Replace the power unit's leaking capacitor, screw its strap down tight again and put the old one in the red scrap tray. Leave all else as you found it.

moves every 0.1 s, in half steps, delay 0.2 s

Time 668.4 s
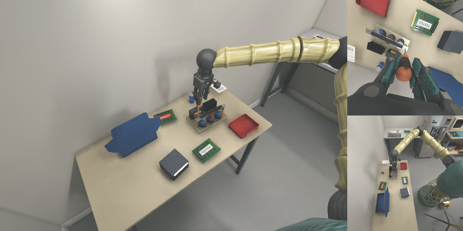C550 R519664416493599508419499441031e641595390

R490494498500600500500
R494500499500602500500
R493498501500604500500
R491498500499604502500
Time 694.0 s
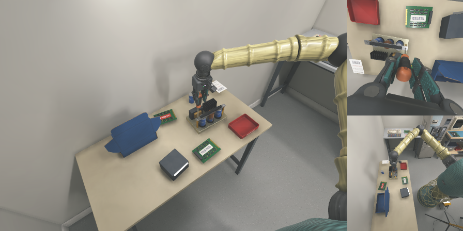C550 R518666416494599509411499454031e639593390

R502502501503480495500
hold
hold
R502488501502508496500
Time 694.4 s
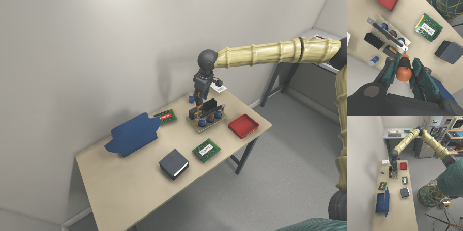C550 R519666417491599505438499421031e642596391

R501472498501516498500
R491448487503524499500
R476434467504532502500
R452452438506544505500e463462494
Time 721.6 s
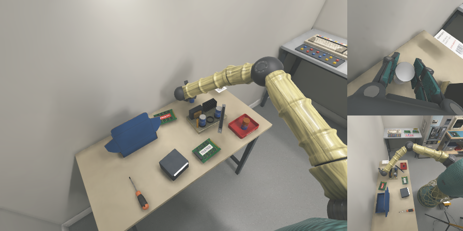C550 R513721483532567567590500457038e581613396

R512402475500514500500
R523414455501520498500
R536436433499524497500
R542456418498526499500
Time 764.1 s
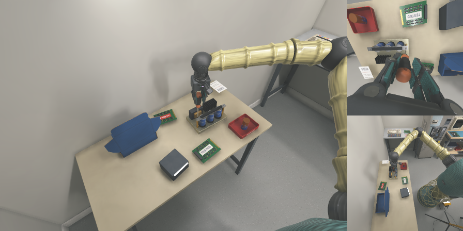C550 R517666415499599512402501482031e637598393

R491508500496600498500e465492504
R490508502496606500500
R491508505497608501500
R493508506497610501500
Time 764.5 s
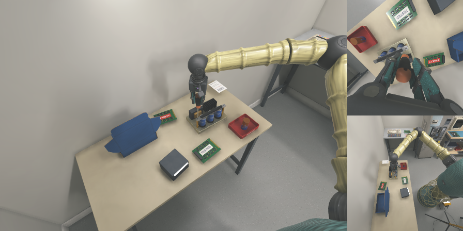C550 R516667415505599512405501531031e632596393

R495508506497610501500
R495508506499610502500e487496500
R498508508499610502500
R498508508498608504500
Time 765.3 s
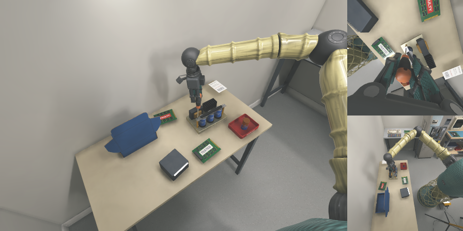C550 R515667419511599495537501593031e623591392

R506508505501608503500
R507508503502610501500
R507508499502608501500
R507508499502604501500
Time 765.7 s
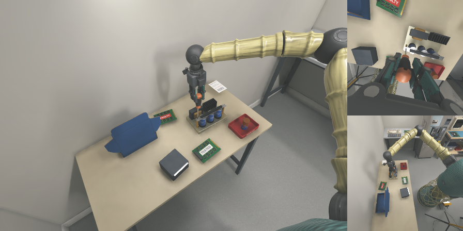C550 R516667420504599490593501537031e627589391

R507508499500604500500
R506508496500604500500e521482488
R505508494500604500500
R505508494500600500500
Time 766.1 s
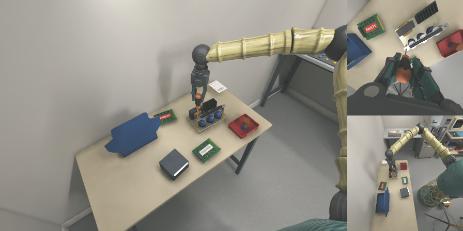C550 R518667420495599491592501460031e632584388

R503508495498580499500
R502508496499542497500
R501502498
R500490500
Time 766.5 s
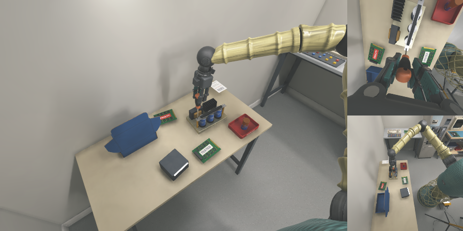C550 R519667419490599497543502410031e635579385

R500478500498482499500
R497468501500444500500
R494470504502414501500
R493484506501404503500
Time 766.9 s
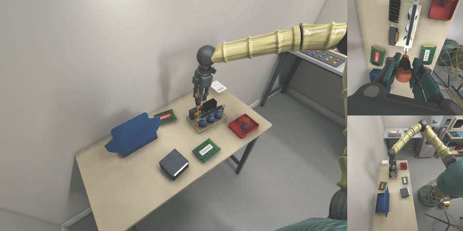C550 R519665419490599496543501410031e636578385

R491496505499400502500e487532518
R492500503499398502500e480532519
R490500502499400502500
R490500498499400502500
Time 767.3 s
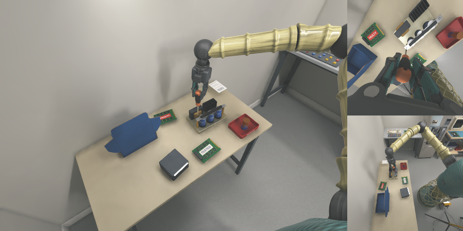C550 R518661420494599490591501459031e634583388

R491498496500398500500
R491498496502394501500
R492500494502392501500
R493500492500392500500
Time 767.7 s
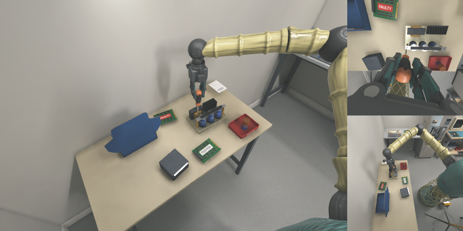C550 R516661420502599488594502533031e628587390

R493498490500390500500e486516507
R495498491500390500500
R498498490501390498500
R501500489500390500500
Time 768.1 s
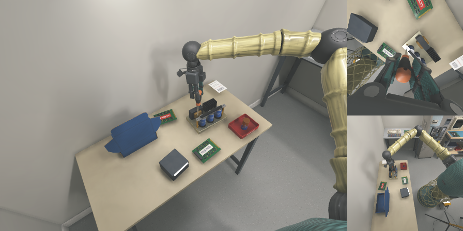C550 R514661419510599493539502592031e624590392

R502500490500390500500
R504498491500392500500
R506498492502394501500
R508500493500394500500e531522504
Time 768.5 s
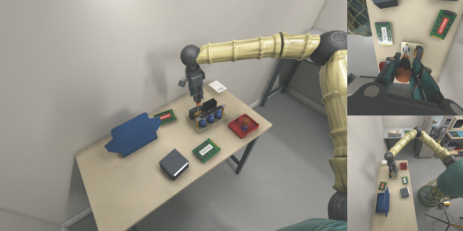C550 R514662417512599503457502590031e625592393

R507498494500396500500
R508498497500398500500
R507500499500400500500
R507500499500402500500
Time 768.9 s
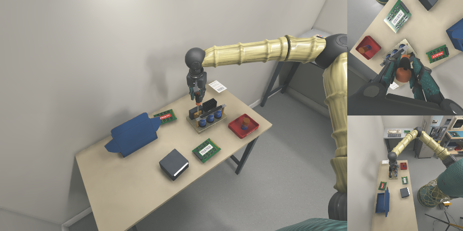C550 R516661416506599511405502532031e631596393

R506498501500408500500
R504498500502442501500
R503498499502478501500
R499498497501496498500
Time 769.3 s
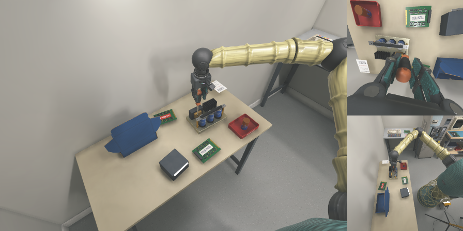C550 R517661416497599512408502460031e638599393

hold
R498502499
R501514498500508500500
R501528494498514499500
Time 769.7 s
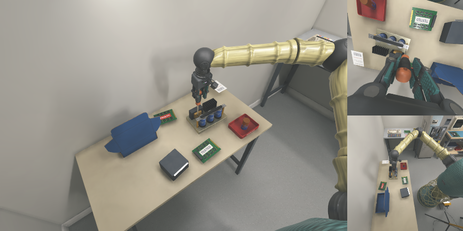C550 R518661416496599512413502451031e639599393

R498532495498510499500
R497526497500508500500
R495514497500538500500e489506504
R495508497500576500500
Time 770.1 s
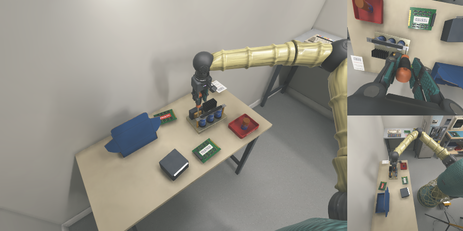C550 R518666415498599511410503457031e638601393

R491508500498596499500
R490508502497602501500
R490508502497604501500
R492508503497606501500e470494504
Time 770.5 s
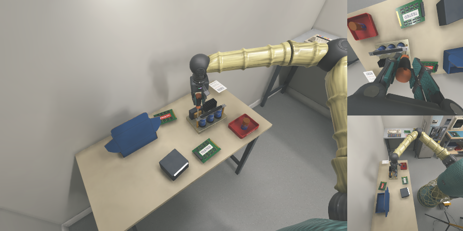C550 R517667415503599512400502504031e634599393

R494508504497608501500e474496503
R493508506499610502500e479494502
R495508506499610502500
R497508507499608502500
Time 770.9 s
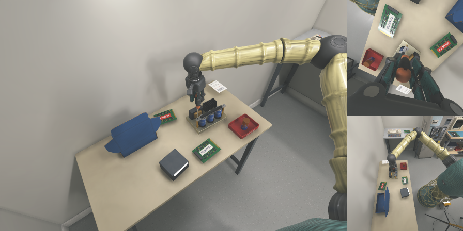C550 R515667416510599506432502574031e627596394

R500508509499610502500
R502508510499610502500
R503508508499608502500
R504508506499608502500e514500498
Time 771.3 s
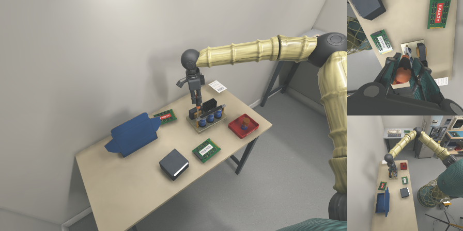C550 R514667418511599498508501600031e624593393

R505508504500610500500e519502498
R506508505500610500500e522494495
R507508503499606502500
R508508502499606502500
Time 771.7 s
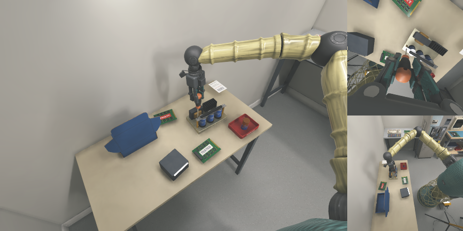C550 R515667419506599491578501562031e626592393

R509508500500606500500
R508508497498604499500
R507508494498602499500
R507508494498602499500e518484489
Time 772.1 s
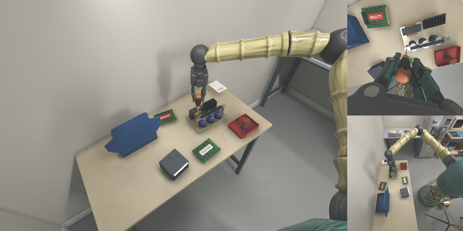C550 R517667420497600491599502487031e632589390

R507508494498586499500
R503508497498550499500
R501504498
R498492499
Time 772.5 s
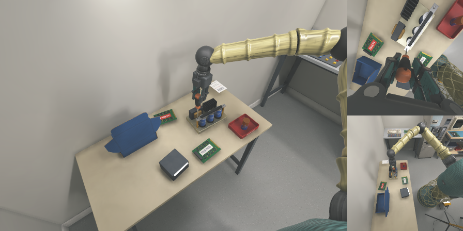C550 R519667419491599495566503425031e636584388

R498478499499488497500
R497470501498452499500
R495470502499420502500
R493482506499406502500
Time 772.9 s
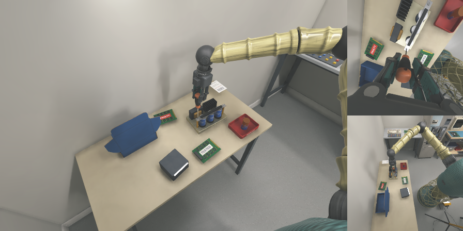C550 R519666419492600495564502423031e636583387

R491494505499400502500
R491500500499398502500
R490498498499396502500e476522513
R491498496500396500500e474522512
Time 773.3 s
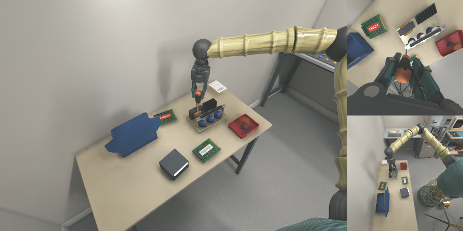C550 R517662420496599489598502479031e633586389

R492500494500392500500
R490500493500390500500
R493498492502390501500
R495500491502392501500
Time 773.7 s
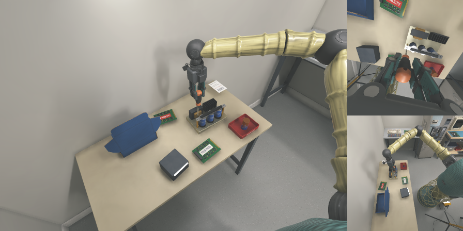C550 R515662420505599488583503556031e627591392

R496498489500390500500
R498500490500390500500
R501498489500390500500e506514505
R502498490500392500500
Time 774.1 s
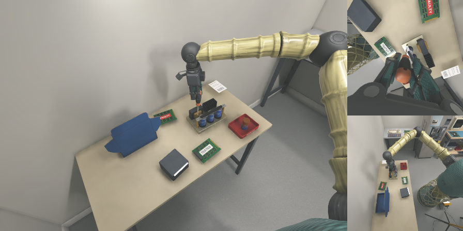C550 R514662418511599496514503599031e624592393

R504500491500390500500
R506500492500390500500
R506498492500392500500
R507498494500394500500
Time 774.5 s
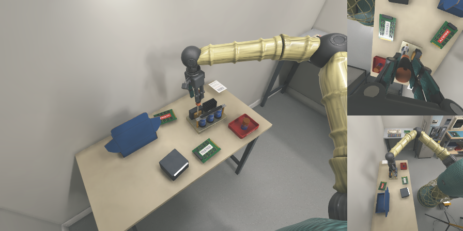C550 R515662416511599505436503577031e627595393

R510498498500398500500e533522500
R509498500500398500500e533524500
R508500502500400500500e533522500
R506500501500402500500e529520500
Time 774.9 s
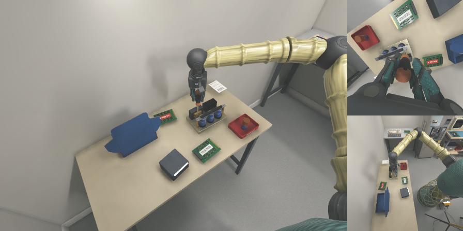C550 R516662415504599511400503507031e633598393

R505498503502408501500
R504498502502440501500
R503498499500478500500
hold
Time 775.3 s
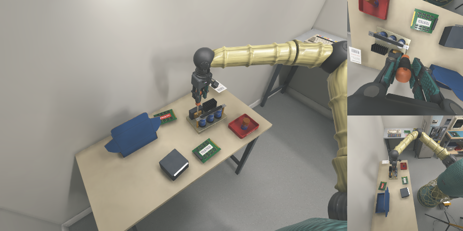C550 R518662416495599511421503438031e640603393

R496498498501500498500
hold
R499500497
R502514496500506500500
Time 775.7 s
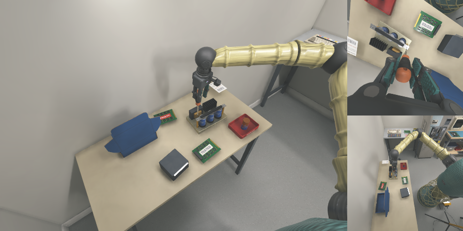C550 R518662416494599510428503431031e641603393

R500530496500514500500
R499532497
R499526497500508500500
R497514497500538500500
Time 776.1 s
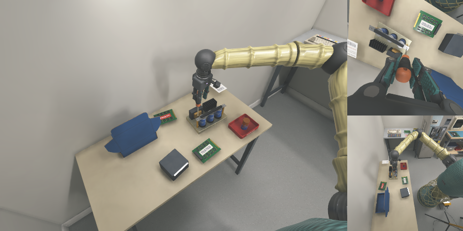C550 R518665416495599511424503435031e640604393

R494506495500576500500
R491508496498596499500e470490504
R489508499497602501500e467492505
R491508500497602501500e470490504
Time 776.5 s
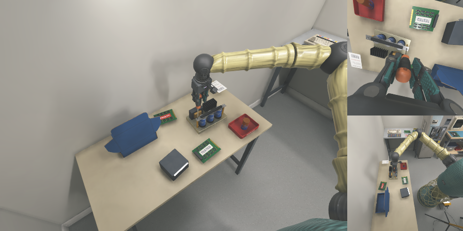C550 R518668415498599513408503460031e638602394

R491508500497604503500e471488502
R490508502497606501500e472492503
R492508503497606501500
R493508506497608501500
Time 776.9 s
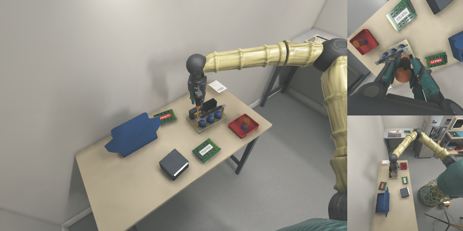C550 R516668415507599510406503535031e631599394

R495508506499608502500
R497508507499610502500
R498508508499612502500e498500499
R500508509499612502500e504502500
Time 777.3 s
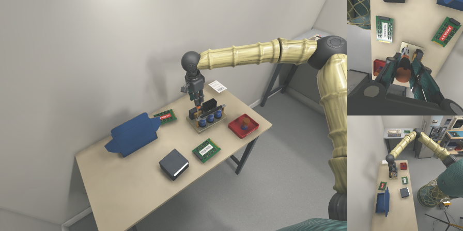C550 R514667416512599503460502592031e625597394

R503508508499612502500e510498498
R504508506499610502500e514498498
R506508505499610502500
R506508505499610502500
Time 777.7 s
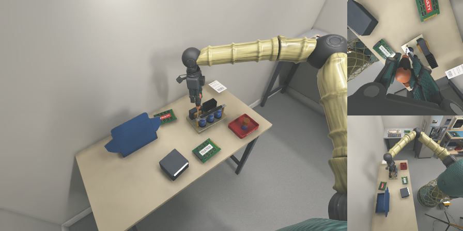C550 R514667418509599494542502591031e625595394

R507508503500608500500
R506508501500604500500
R507508499498604499500
R508508497498604499500
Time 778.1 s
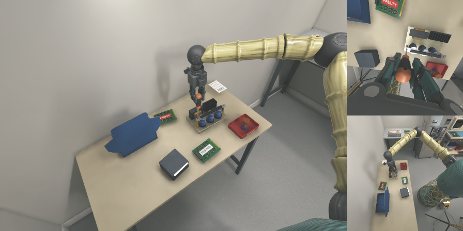C550 R516668420501599490595502531031e630593392

R508508497498602499500e524490491
R507508494498602499500e524490491
R505508494498600499500
R505508494498596499500
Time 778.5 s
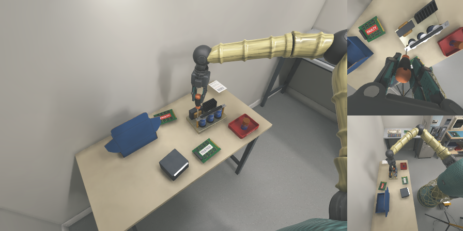C550 R518668420493600492590503456031e635590390

R503508493496594498500
R503508495496568498500
R502508496496528498500
R501498498
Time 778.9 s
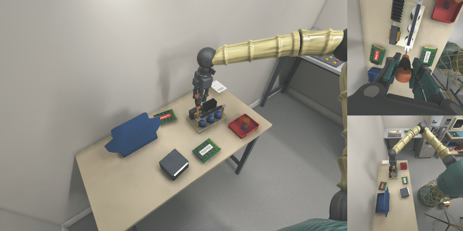C550 R519668418489599499537503407031e638585387

R501484498
R498472499499472497500
R497468503501432498500
R494474504502410501500e497524512
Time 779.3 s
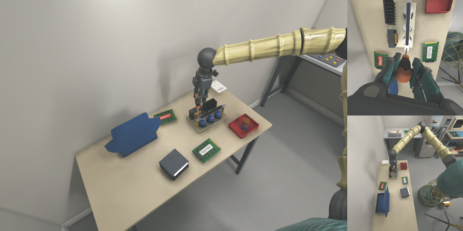C550 R519667418489599499525502403031e638583387

R495488506499404502500
R495498506499404502500
R492500503499402502500
R489498499499400502500
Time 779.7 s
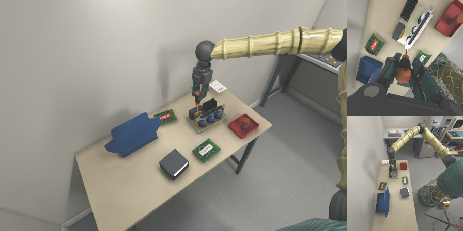C550 R518661419492599493576502435031e637587389

R489498499499398502500
R492500498499398502500
R492500498502396501500e475518511
R492500494502396501500
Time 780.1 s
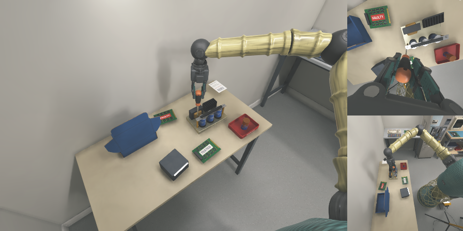C550 R516662420498599488600503505031e632591391

R493500492500394500500
R493498492500392500500
R493498490500390500500
R496500489500390500500
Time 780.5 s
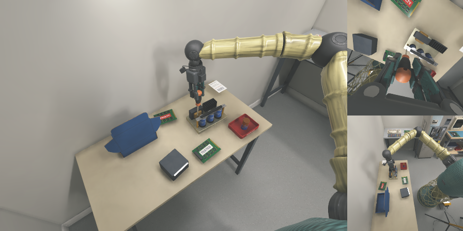C550 R515662419507599490566503575031e627594393

R498500490500392500500e498512504
R502498490500390500500e507514503
R504498491500390500500e514512502
R504498491500390500500e520510500
